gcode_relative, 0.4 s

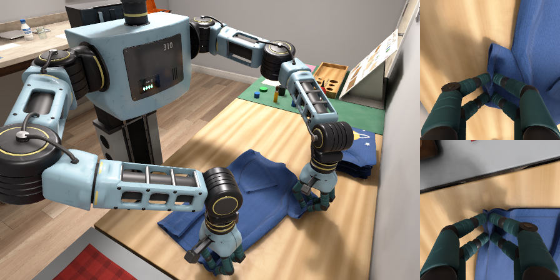R 498 -189 18, 3 0 -100, -100 4 -3, 0, tips 18 -11 128, 19 6 127, -19 7 128, -19 -9 128. L 588 95 27, 1 0 -100, -100 4 -1, 0, tips 19 10 128, 19 -7 127, -19 -7 128, -19 9 128. Base. Camera 686 -447 584, -52 62 -58, 76 65 0

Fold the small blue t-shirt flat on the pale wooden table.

T1 G91 G1 X-0.8 Y0.1 Z7.3 A-0.2 B-3.5 C0.0 S0.0
T2 G91 G1 X-8.0 Y0.6 Z20.2 A-0.1 B-1.9 C0.0 S0.0
